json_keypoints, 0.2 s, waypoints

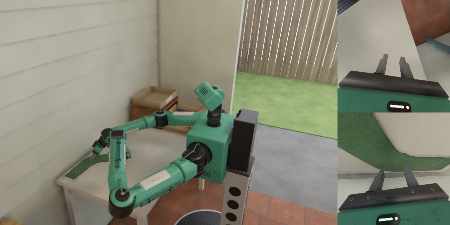R 800 163 40, 55 17 -82, -30 95 -1, 50. L 458 326 162, 1 0 -100, 59 81 0, 32. Base. Camera -262 1246 1067, 38 -81 -44, -90 -43 1
{"right": {"points": [734.9, 143.2, 138.3, 811.0, 129.6, 40.0, 789.9, 196.7, 39.5]}, "left": {"points": [457.0, 326.3, 282.0, 472.8, 346.9, 162.0, 442.6, 305.0, 161.9]}, "base": [0.0, 0.0, 0.000]}

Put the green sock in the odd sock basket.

{"right": {"points": [735.2, 143.5, 114.5, 811.0, 129.6, 16.1, 789.9, 196.7, 15.4]}, "left": {"points": [457.2, 325.7, 282.0, 473.0, 346.6, 162.1, 443.1, 304.4, 162.0]}, "base": [0.3, 0.3, 0.000]}
